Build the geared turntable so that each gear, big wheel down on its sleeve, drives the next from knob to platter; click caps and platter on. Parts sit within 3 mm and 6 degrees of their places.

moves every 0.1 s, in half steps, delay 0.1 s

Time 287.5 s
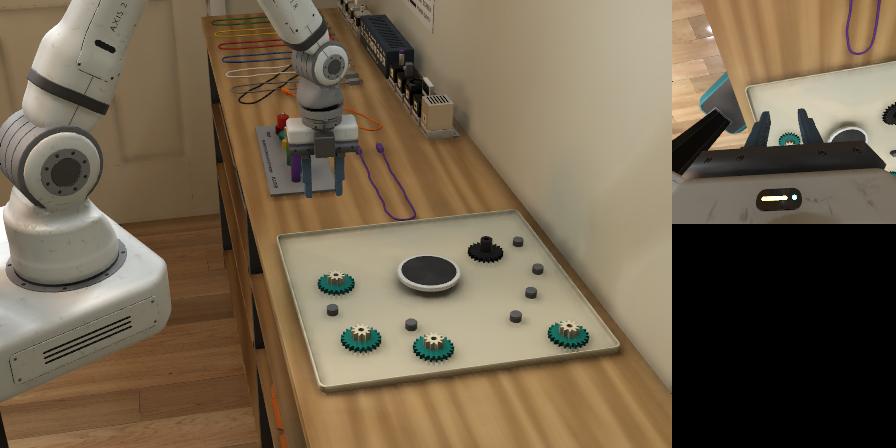C529 R494683594500600500599500514039e451548562

R521536394498502499500
R517540403
R515544417
R510540446
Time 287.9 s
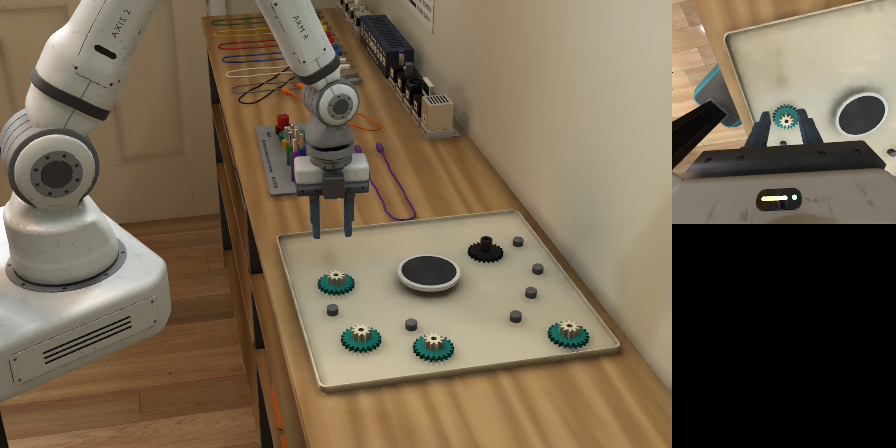C529 R498690572500600500599500513039e458549554

R506532470
R502518490
hold
hold
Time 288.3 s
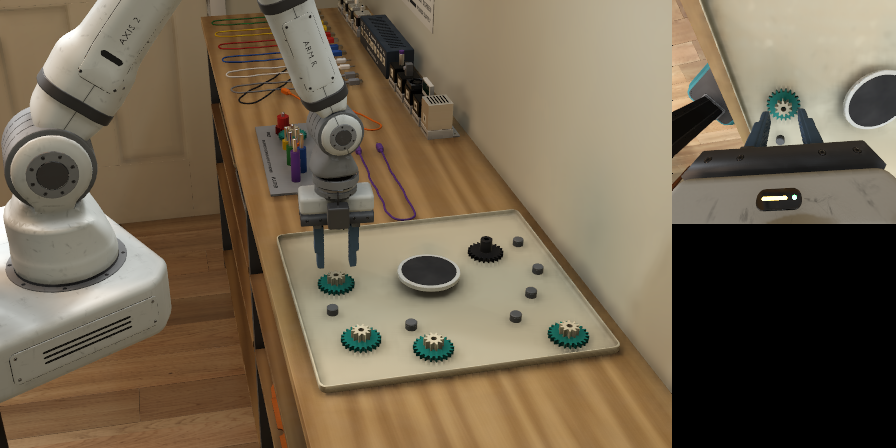C529 R499696565499600500599501513039e464553552

hold
hold
R502510501
R500522500
